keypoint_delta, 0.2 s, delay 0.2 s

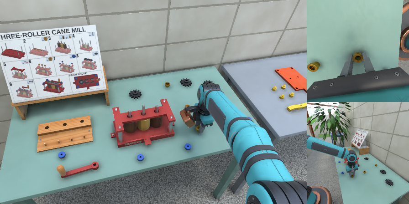R 253 844 652, 0 100 0, 27 0 -96, 29. Camera 869, 3 72 69, 100 -4 0

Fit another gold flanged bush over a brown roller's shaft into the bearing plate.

R487451501508501473493501527
